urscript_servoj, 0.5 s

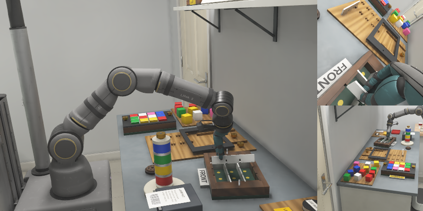R joints -2 40 -13 74 36 66 -102, 560 6 996, 1 -22 -98, 20 96 -21, 0, tips 13 32 104, 18 44 105, 3 46 105. Torso joints 594. Base. Camera 221 -982 1493, 13 95 -28, 99 -16 -7
servoj([-0.0322, 0.7021, -0.2271, 1.2904, 0.6344, 1.1578, -1.7844])
rq_move(254)
set_thumb([0.013, 0.032, 0.104])
set_index([0.018, 0.044, 0.105])
set_middle([0.003, 0.046, 0.105])
set_torso([0.594])
set_base([0.000, 0.000, 0.0000])

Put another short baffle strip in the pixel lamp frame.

servoj([-0.0275, 0.7091, -0.2199, 1.3066, 0.6427, 1.1319, -1.8037])
rq_move(255)
set_thumb([0.014, 0.039, 0.101])
set_index([0.017, 0.039, 0.103])
set_middle([0.004, 0.044, 0.104])
